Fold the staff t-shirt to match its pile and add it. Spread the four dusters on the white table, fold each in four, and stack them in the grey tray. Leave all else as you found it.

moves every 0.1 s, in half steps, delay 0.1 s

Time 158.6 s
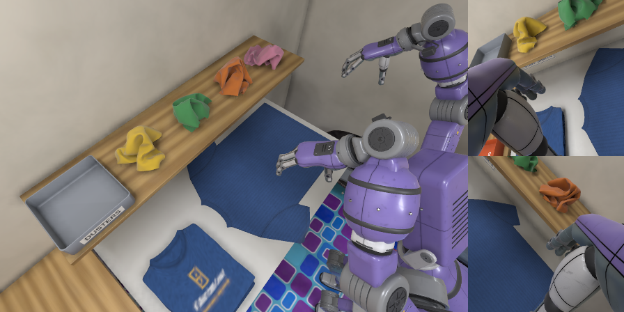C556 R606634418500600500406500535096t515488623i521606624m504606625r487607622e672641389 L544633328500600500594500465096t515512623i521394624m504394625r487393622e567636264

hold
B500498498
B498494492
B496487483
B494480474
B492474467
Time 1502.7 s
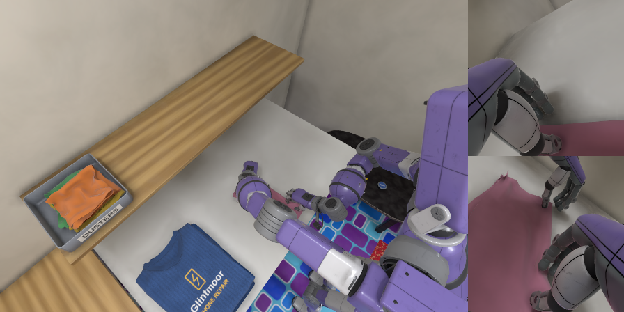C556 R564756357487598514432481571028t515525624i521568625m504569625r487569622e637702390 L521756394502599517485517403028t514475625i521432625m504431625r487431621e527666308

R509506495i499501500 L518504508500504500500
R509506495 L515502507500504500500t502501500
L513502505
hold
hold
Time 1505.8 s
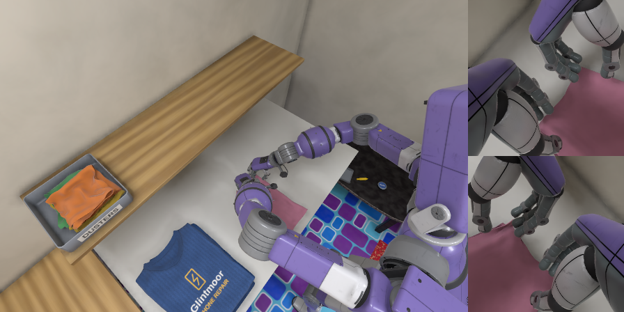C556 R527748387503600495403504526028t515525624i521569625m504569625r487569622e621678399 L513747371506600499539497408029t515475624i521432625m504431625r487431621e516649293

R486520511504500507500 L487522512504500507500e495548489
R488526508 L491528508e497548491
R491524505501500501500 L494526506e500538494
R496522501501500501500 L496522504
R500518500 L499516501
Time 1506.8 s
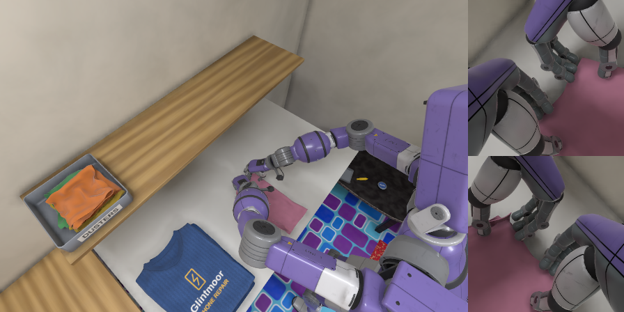C556 R524756390499600498403499525030t515525624i521570625m504569625r487570622e618682396 L510756374502600501539500408030t515476624i521431625m504430625r487430622e515661292

R503502497 L503502497
L504502496501498499500
R501502499 L503500497e496512487
R501502499 Le497512489
hold
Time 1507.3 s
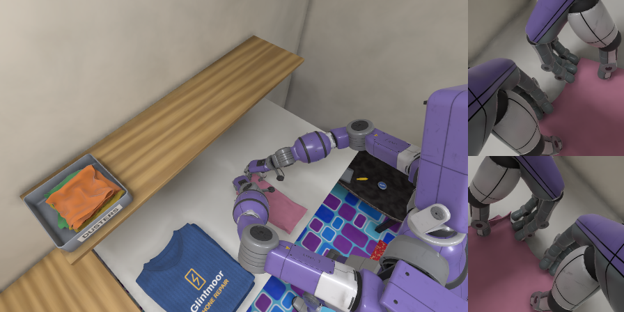C556 R524756389499600498403499525030t515525624i521570625m504569625r487570622e619683396 L511756373502600502540501408030t515476624i521431625m504430625r487430622e514664289

L500500500
hold
L500502500
R500502500 L500504500
R500506500 L500506500
R500508500 L500508500
R500508500 L500510500
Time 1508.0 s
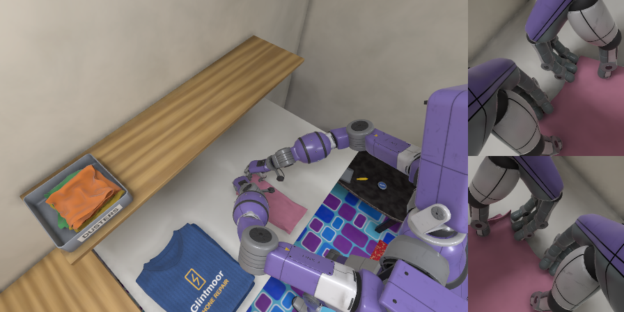C556 R524757389499600498403499525030t515525624i521570625m504569625r487570622e619683396 L511757373502600502540501408030t515476624i521431625m504430625r487430622e514665289

R500508500 L501510501
R499508499 L501510499
R500510500i501500500 L501512499t500499500
Rt501500500m500500501 L500510500t501499500
hold
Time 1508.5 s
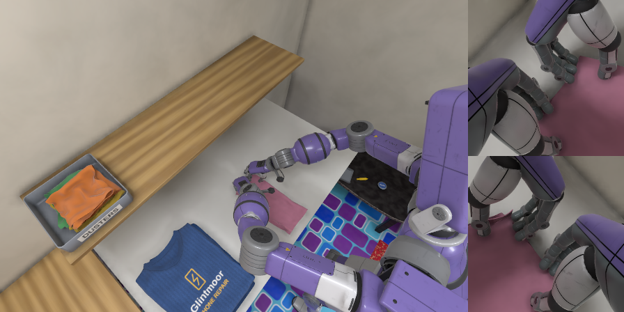C556 R524757389498600498403499525030t514524624i521569625m504569625r487570622e618684396 L511757373502600502540501408030t514476624i521431625m504431625r487430622e515666289

R500508500
Li500499500
hold
Rm500501501 Lm500499501
Lt502498500
Rt501503500i500498500m500498500r500496500 Lt501496500i500502500m500502501r500503500
Rt501505500i500495500m500495500r500494500 Lt501495500i500504500m500504500r500505500
Lm500505500r500505500
Rt500505500i500495500m500495500r500494500 L500508497t500495500i500504500m500505500r500505500
Rt500505500i500495500m500495500r500494500 Lt500495500i500504500m500505500r500505500
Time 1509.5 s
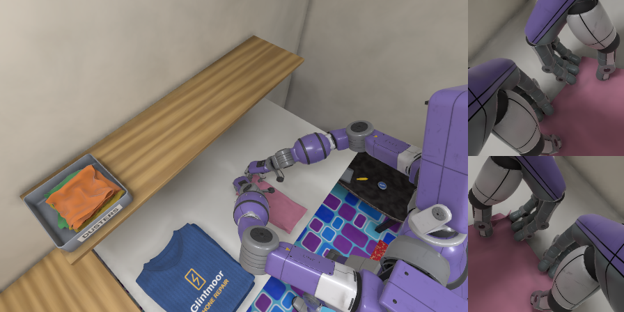C556 R524757389498600498403499525024t515526624i521565625m504565625r487565622e618684396 L511757373502600502540501408025t515474624i521434625m504434625r487435622e515666289

Rt500505500i500495500m500495500r500494500 Lt501495500i500504500m500505500r500505500
Rt500506500i500495500m500495500r500494500 L499510499t501495500i500505500m500505500r500505500
R501508501t500506500i500495500m500495500r500494500 Lt500494500i500505500m500505500r500505500
Rt500506500i500494500m500495500r500494500 Lt500494500i500505500m500505500r500505500
Rt500507500i500494500m500495500r500494499 Lt500493500i500505500m500505500r500505500
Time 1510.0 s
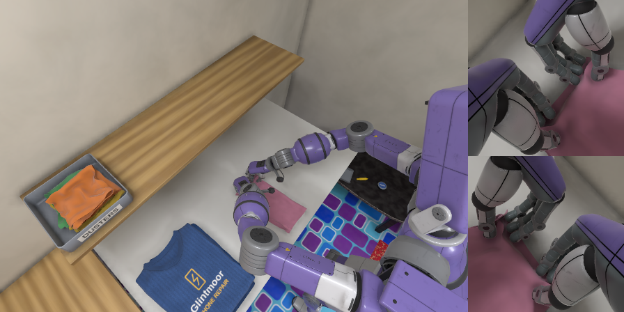C556 R524757389498600498403499525012t515532625i521559626m504558625r487556622e618684395 L511757373503600502540501408014t515469625i521440625m504441625r487442622e515666289

Rt500507500i500493500m500495500r500494499 Lt500493499i500505500m500505500r500505500
Rt500508499i500493499m500494500r500495500 L499510499t501493499i500506500m500505500r500506500
Rt500509499i499492498m500494499 Lt501493500i500506500m500506500r500506500
Rt500505499m500494499 Lt500494500i500507499m500506500r500505500
Rt502520493i498488495m500495497 Lt500497499m500501499
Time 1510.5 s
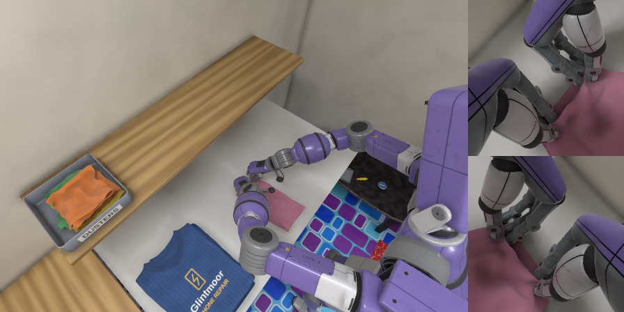C556 R524757389498600498403498525001t515537626i522553626m504553626r487547622e618684396 L511757374502600503540501408001t515463625i521446626m504447626r487450622e515666289

Rt504537482i498479490m501490494 Lt502479492i498513495m500507496
Rt507548471i497471484m501486491 L499510496t504463482i497522490m501512494
Lt507452472i496529485m501516492
Rt507546472m500486492 L496510496t507453472
hold
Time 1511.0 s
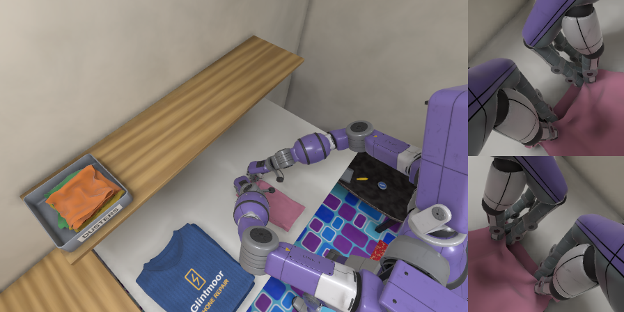C556 R524757389498600498403498525000t515539625i521552626m505552625r487547622e618684395 L511757374503600503540501408000t515462625i521448626m505449626r487453622e515666289

hold
hold
R503510503
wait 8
L497512497
hold
L497510497
hold
hold
R504506504 L499506496
R504500504 L497502494
R504494504 L496496496
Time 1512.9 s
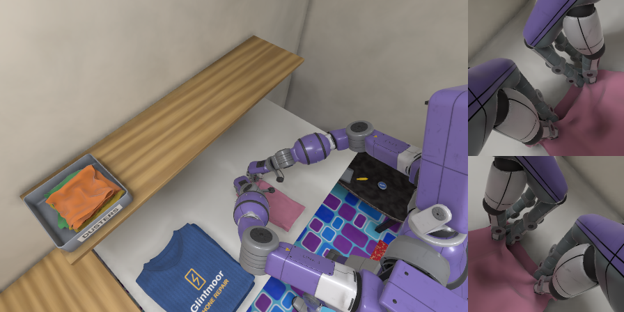C556 R524757388498600498403499525000t516539625i522552626m507553626r487547622e618684396 L511757374503600503540501408000t515462625i522448626m506449626r487453622e515666289

R507486504 L497488494
R507480504 L499480493
R507478502 L499478493
R508476500 L500476492
R511474500 L502476490
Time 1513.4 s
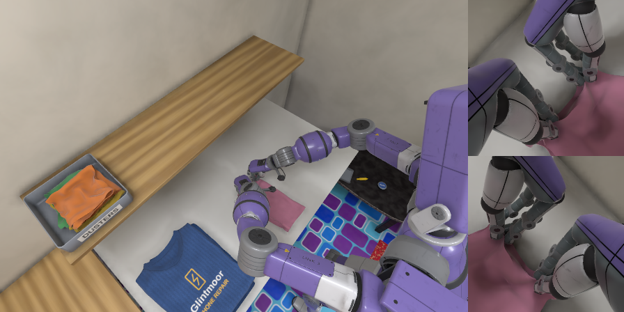C556 R525753388498600497403499525000t515540625i522552626m507553626r487547622e620682397 L512753373503600503540501408000t515462625i522448626m507449626r487453622e514663287

R511478500 L504478490
R508486500 L500484492
R506492503 L497492494
hold
hold
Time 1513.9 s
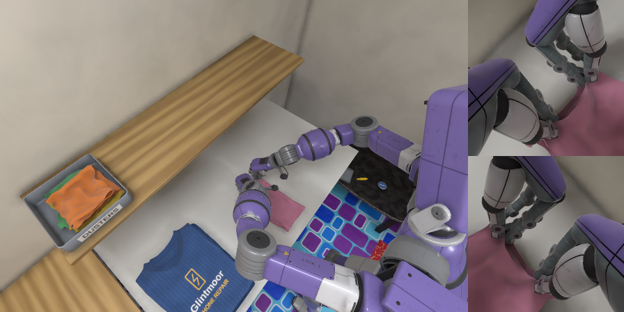C556 R526748387498600498403499525000t515540625i522553626m507553626r487547622e622680399 L513748372503600503540501408000t515462625i522448626m507449626r487453622e512660285

L496502496
R504500504 L496500496
R504494502 L499494493499500501500
R507486499 L503488492
R514478495500502497500 L509478489497500503500
R520472489 L516472485e495474491
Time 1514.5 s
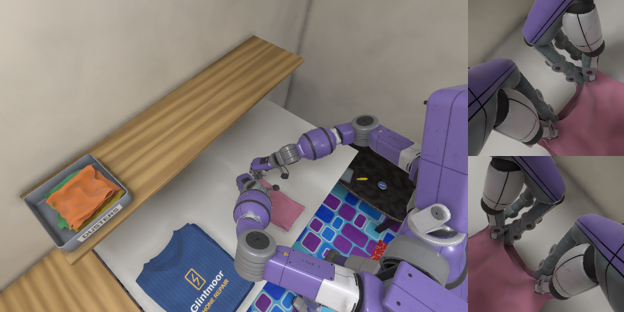C556 R527746386498600497403499525000t515540625i522552626m507553626r487547622e622679399 L514747371503600502540501408000t515462625i522448626m507449626r487453622e512659284

R524466485 L520466481
R527466482 L525468477
R532468478e521482513 L528470474
R535474475 L529472472
R537478475 L532476470
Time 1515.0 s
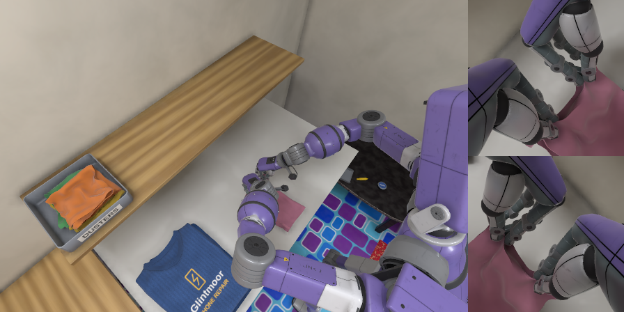C556 R533738381499600497403500526000t515540625i522552626m507553626r487547622e627676402 L521738366502600502540501408000t515462625i522448626m507449626r487453622e510654280

R539480474 L533480468
R540486473 L536488468e496490484
R540492473 L536492468
R540502473 L536502468
R539512471 L538512467
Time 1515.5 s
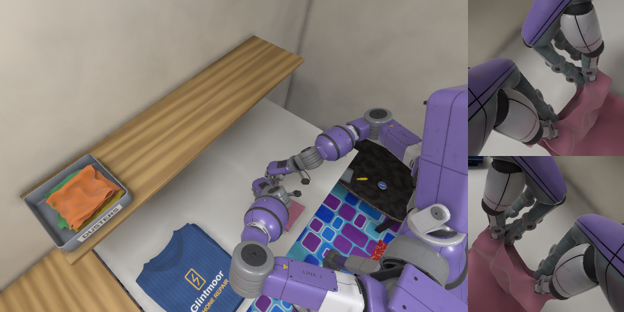C556 R543735374499600497403499526000t515540625i522552626m507553626r487547622e633675404 L530735358502600502540501408000t515462625i522448626m507449626r487453622e509652275

R539520474 L535520470
R536524477e518510499 L532524473
R535528478 L528530474
R530532480 L525534477
R526534484 L520534481e501524501
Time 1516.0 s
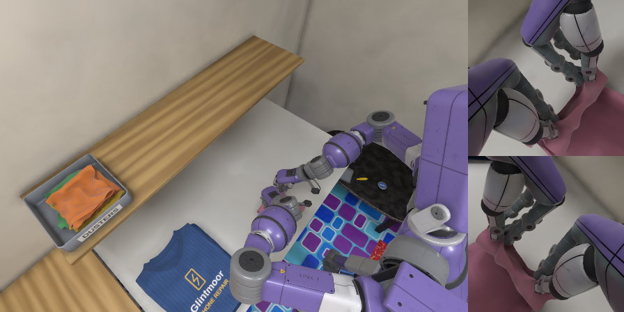C556 R551740367499600497403500526000t515540625i522552626m507553626r487547622e638678403 L539740352502600501540501408000t515462625i522448626m507449626r487453622e508657273

R522532488 L517532483
R519532491 L515530483
R514528492 L512528486
R511522495 L507522490
R509516497 L503518494
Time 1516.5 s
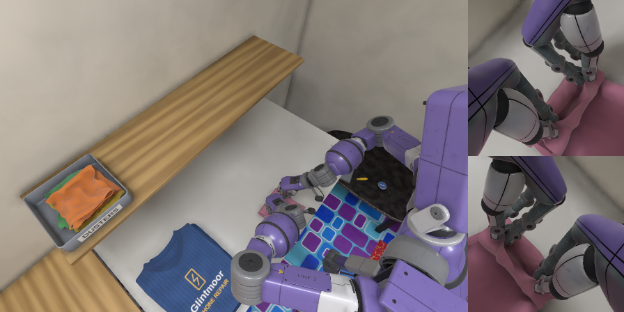C556 R556748363499600497403500526000t515540625i522552626m507553626r487547622e641684402 L543748348502600501540500408000t515462625i522448626m507449626r487453622e509664273

L500510497
R503504503
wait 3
R503502500 L500502497
R506506497503502500500 L503504494500502503500
R510508493504502502500 L507508493501504504500
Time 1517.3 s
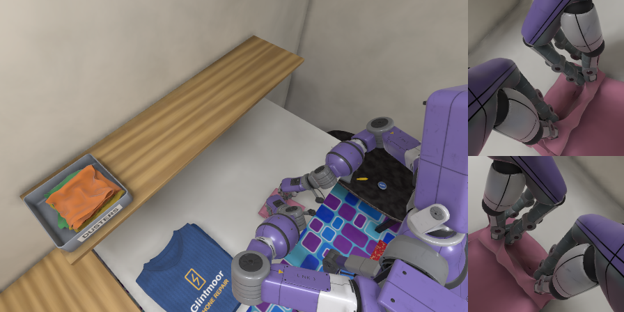C556 R556749362499600497403500526000t515540625i522552626m507553626r487547622e641685401 L544749348502600501540500408000t515462625i522448626m507449626r487453622e509666273

R514510492504504504500 L510508490503504503500
R516510490504504504500 L512510489503504503500
R514512489e506508494 L512510489503504503500
R514512489504502502500e504506496 L510510490504504504500
R514510489504504504500 L510510490504502504500
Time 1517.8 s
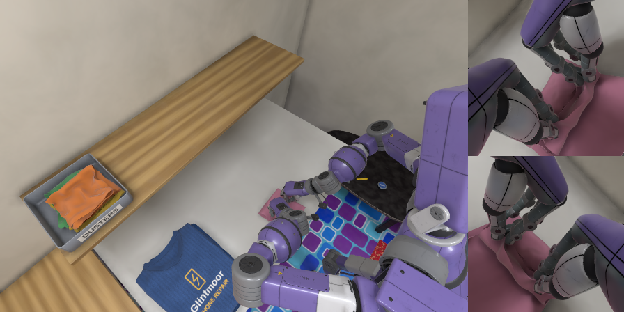C556 R559752360496600500404497528000t515540625i522552626m507553626r487547622e643688400 L546751346499600503536503407000t515462625i522448626m507449626r487453622e510669272

R513508490 L510510490503502503500
R509504495503502503500 L506506492
R504502499 L502504496500502503500
hold
hold
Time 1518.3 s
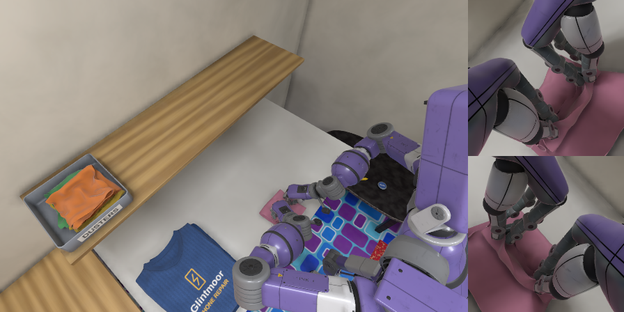C556 R562753358494600503405493530000t515540625i522552626m507553626r487547622e644690399 L548753344497600506535507406000t515462625i522448626m507449626r487453622e510672271

hold
Rt505541476i497475487m498487493r500502500 Lt505458476i496525487m498513493r500498500
R500500503t502521490i499491496m498497497r500508500 L497498500t502478489i498509495m498501496r500492500
Rt500495498i499511500m497510499r499518500 Lt500504498i499491499m497488500r499482500
Rt499485500i499515500m497514500r500519500 Lt499514499i501485499m496485499r500481500
R504498499t500482500i499518499m497515500 L502500496499500499500t500517500i499484499m497484500
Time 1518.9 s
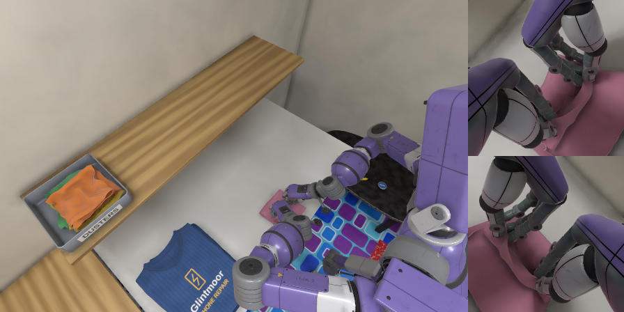C556 R562753359494600503405493530002t515540623i521557626m505558624r487559622e644690399 L548753344496600506534507406003t515461623i521443625m505442625r487441622e510672271

R507498496499500499500t500487501i500510499m499509501 L504500493i499490500m499492500r501493500
R512500492499500496500t500496500i500503499m499503500r500502500 L510498490497500497500t500504500i499497500e498494504
R513500490499500496500i500498500 L513500488496500498500i500501500m500501500e498494507
R516500488499500496500t500501500m500499500 L514498486496500498500m500501500
R519498488499500496500 L515498483496500498500
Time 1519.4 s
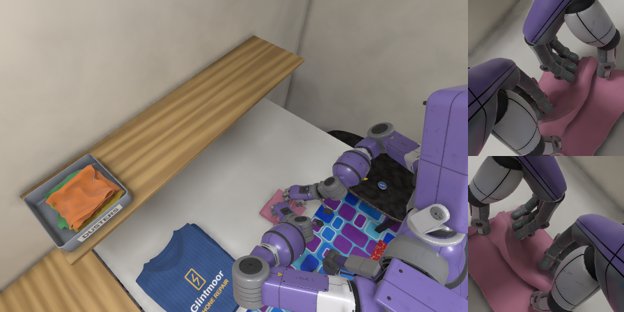C556 R564753357496600502405496530030t515525624i521569625m504569625r487569622e645690399 L550753341498600503534504406029t515476624i521431625m504431625r488431622e510671271

R520498486499500496500 L516498482496500498500
R520498486 L517500483
R519498488 L516498485
R519496488 L514496486
R514492489499500499500 L512490486r500502500
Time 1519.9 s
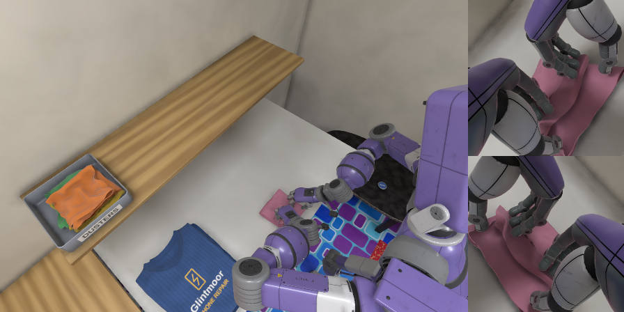C556 R569752354498600502405498530028t515525624i521568625m504569625r487569622e647691398 L554752337499600501535502406029t515475624i521431625m504432625r488431622e510672270

R513486493e498490504 L507486487t500494499i500504499m500502499r500505500
R506476503e498482507 L499476493t501488497i500507498m500503499r500505500e496478498
R500468508 L493468498t501486497i500508498m500504499
R491460520 L481462507t499505501i500497501m500498501r500496500
R488462522 L474462508i500494502m500497501
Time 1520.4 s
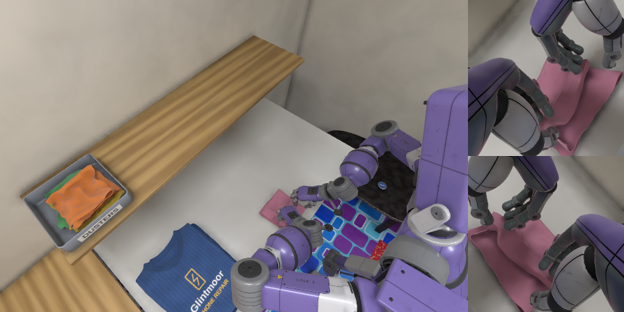C556 R571747354499600501405499530028t515525624i521568625m504569625r487569622e648688400 L555747335499600501534502406012t516464621i521439623m504435624r488436622e509668269

R490472518 L479472507
Lt500504501
hold
hold
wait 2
R488502508501500504500 L490502510504498502500
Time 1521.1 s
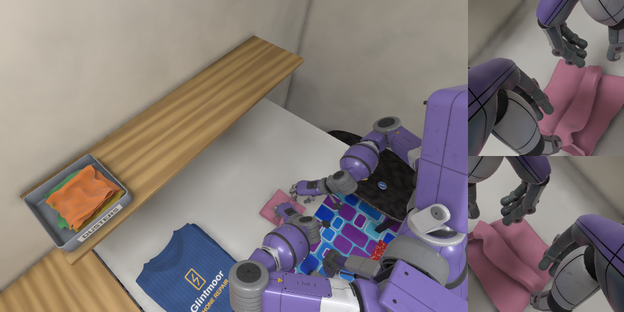C556 R570742357499600501405499530028t515525624i521568625m504569625r487569622e648685401 L551742336499600501535502406028t515475624i521432625m504431625r488431622e508664267

R476504518504498510500 L478504521508496503500
R463508525504496516500 L467508532514492506500e501514499
R455510531505496520500 L462512539518490508500e503520500
R454514533505496517500 L464516540517492506500e504522502
R454518530504498513500 L464520540513494505500e504520504
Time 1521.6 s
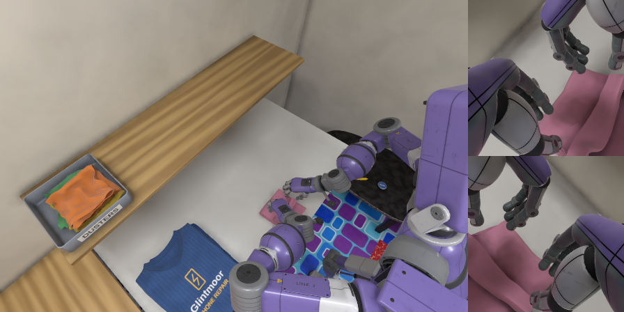C556 R561744362488599504405487528028t515525624i521568625m504569625r487569622e649685401 L544744344494599511539513409028t515475624i521432625m504431625r488431622e508666267

R457522524501498507500 L467524537507498502500e505514511
R460524522 L471528533
R471524513 L481530524
R487526504 L494530511
R497524497 L503526503
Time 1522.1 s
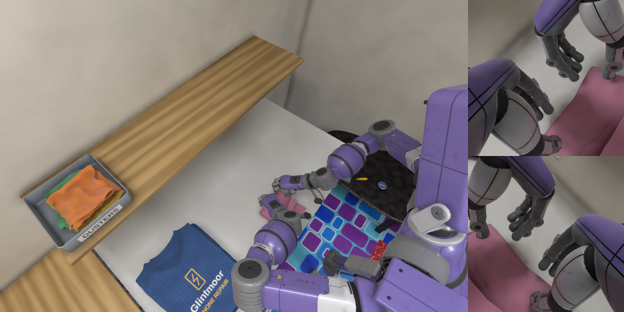C556 R552750367484599505405483526028t515525624i521568625m504569625r487569622e644687400 L537751352493599515540517410028t515475624i521432625m504431625r488431622e510671269

R503520494e497508497 L507520499
R509514492 L510514493
R514508489 L513506488
R520504484 L517500483e500502497
R522502482 L522500482
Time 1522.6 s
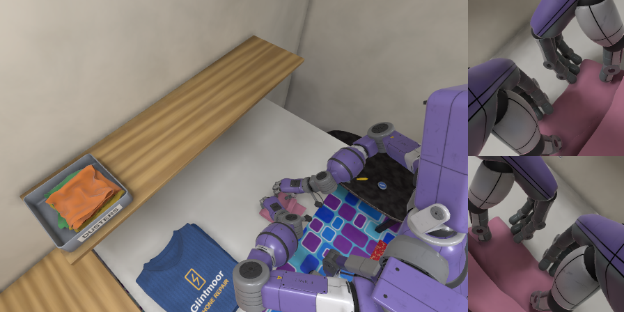C556 R553754366483598505405483527028t515525624i521568625m504569625r487569622e645690399 L540755350493599516540517410028t515475624i521432625m504431625r488431622e511675269

R520502484 L522500482
R519504485 L520502481
R519504485 L520500484
R517502486 L519500485
R517500486 L519500485
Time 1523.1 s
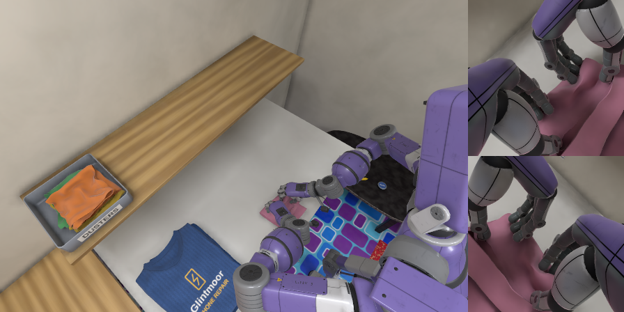C556 R559754361483598505405483527028t515525624i521568625m504569625r487569622e648692398 L545755346493599516540517410028t515475624i521432625m504431625r488431622e511676268

R516500488 L517500483e501502499
R516500488 L517498483
R517502486 L519498482
R517502486 L519502482
R516500488e504500502 L519500482
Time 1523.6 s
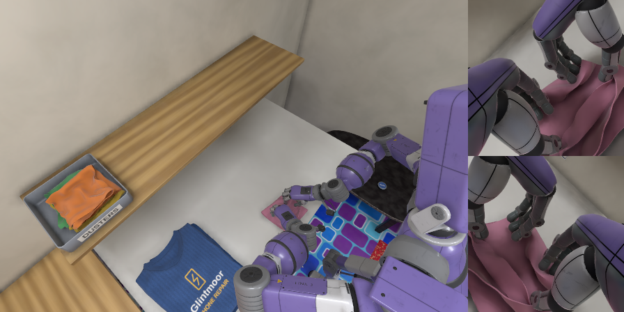C556 R563755358483598505405483527028t515525624i521568625m504569625r487569622e650693397 L550754341493599516540517410028t515475624i521432625m504431625r488431622e512678267

R516500488 L517500483
R516500488 L517500483
R514500489 L516500488
R510502493 L512500492
L507500496e501500504
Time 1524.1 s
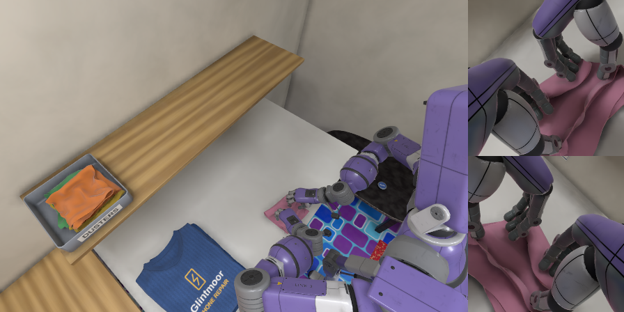C556 R567754355483598505405483527028t515525624i521568625m504569625r487569622e652693397 L554754338493599516540517410028t515475624i521432625m504431625r488431622e512681265

R501500499 Le500496506
L500500500
hold
hold
R500496500 L501498499
R500494500 L503494497
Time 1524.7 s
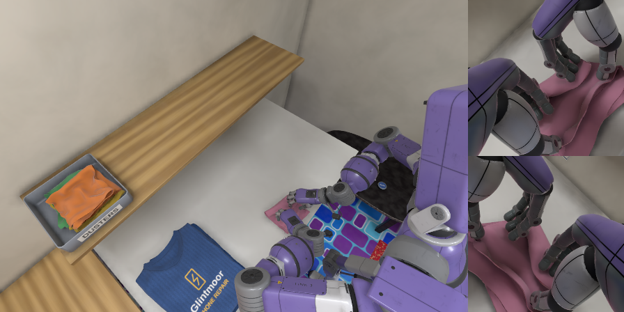C556 R567755355483598505405483527028t515525624i521568625m504569625r487569622e653693397 L555754337493599516540517410028t515475624i521432625m504431625r488431622e512680266

R503488500 L502488496
R503482500 L499482496
R504476504 L499476496
R506474506 L496474496
R507472510 L492470494
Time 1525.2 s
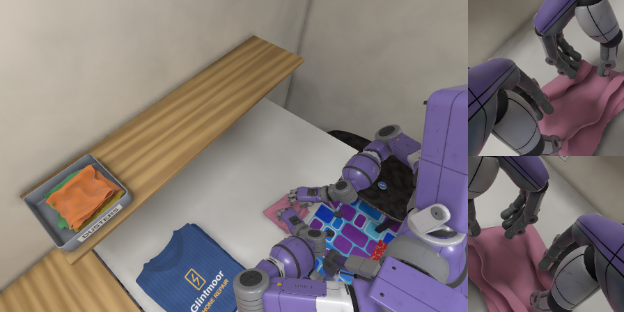C556 R568750355483598505405483527028t515525624i521568625m504569625r487569622e653692397 L555750336493599516540517410028t515475624i521432625m504431625r488431622e511679265

R508470512 L487470493e489472488
R510472513 L487474493
R508478512 L487480495
L492488497
R501496501
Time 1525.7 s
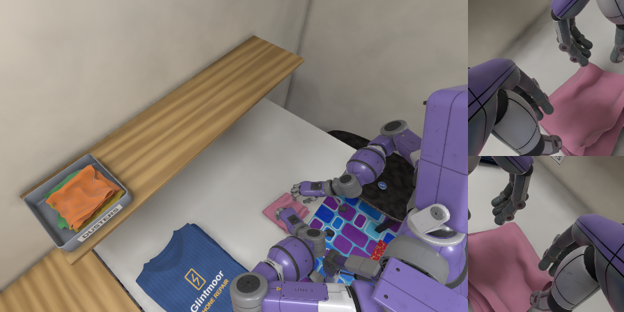C556 R570744358483598505405483527028t515525624i521568625m504569625r487569622e657687400 L552744335493599516540517410028t515475624i521432625m504431625r488431622e509673261

hold
hold
R497502500499504496500t500502500i500497500m500497500r500496500
R493504501496508490500t500508500i500491500m500492500r500494500
R489508500493514481500t500504500i500497500m500499500e456500503
R487510498492518477500t501518495i500490497m500495498r500495500
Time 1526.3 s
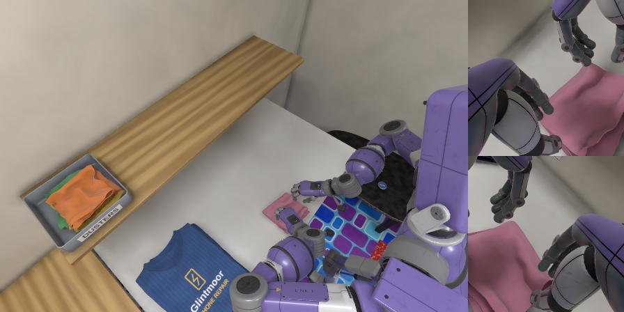C556 R570744358487599504405486529023t515528624i521565626m504566625r487565622e655687400 L552743334493599516540517410028t515475624i521432625m504431625r488431622e509673261

R487510498491520476500t500502500i500496500m500496500r500495500
R490510498491518476500t500501501
R493510496493514481500t499497502i500499501m500497501r500497500
R494512494496508490500t500503499i500497499m500498499
R497514494t502520492i499488495m501494497
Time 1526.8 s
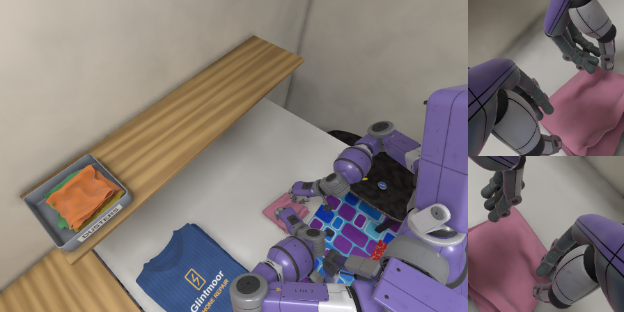C556 R568747357506600497410507544009t515534624i521558625m504560625r487559622e643689399 L552743334493599516540517410028t515475624i521432625m504431625r488431622e509673261

R499516496t500504499i500498499m500499499
R500518494t501509497i500495498m500497499
R499518496t500500501i500499500m500501501
R497518497t501500500i500499500
R497518500t500496502i500501501
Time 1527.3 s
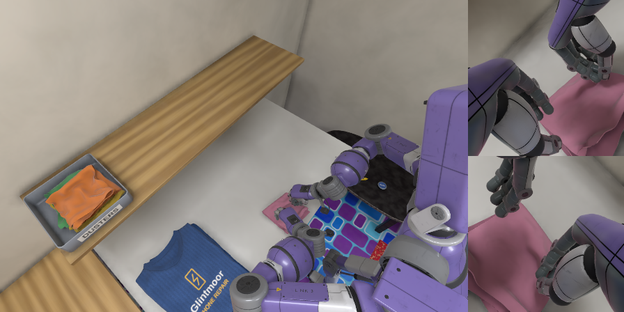C556 R567751356508600496411509545000t515543622i521554624m504556624r487558622e642691398 L552743334493599516540517410028t515475624i521432625m504431625r488431622e509673261

R496516501t500494502i500503501m500501501
R494512506
R488506511
R483502517
R480500519e490488507
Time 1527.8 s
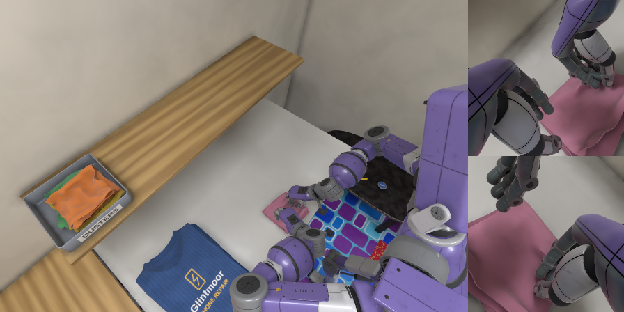C556 R566754357508600496411509545005t515537624i521557625m504557625r487558622e641693397 L552743334493599516540517410028t515475624i521432625m504431625r488431622e509673261

R483500519
R483498519
R484498518
R484500518
R484500518
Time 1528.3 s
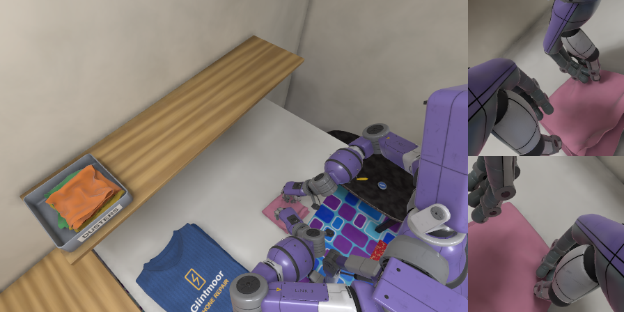C556 R561754362508600496411509545005t515537624i521557625m504557625r487558622e639690398 L552743334493599516540517410028t515475624i521432625m504431625r488431622e509673261

R483500517
R483500517
R484502518
R484502518
R485502517
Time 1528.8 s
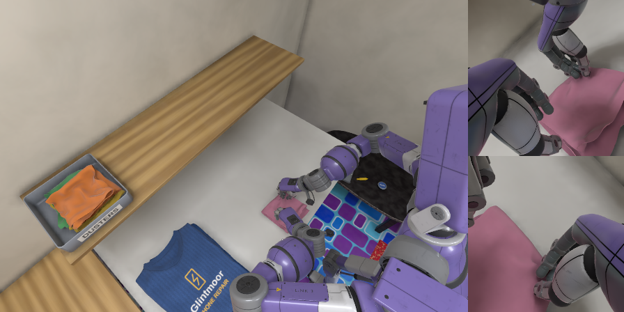C556 R557754366508600496411509545005t515537624i521557625m504557625r487558622e638690398 L552743334493599516540517410028t515475624i521432625m504431625r488431622e509673261

R484500515
R488496514
R491488511
R498478507
R500468503e498480510
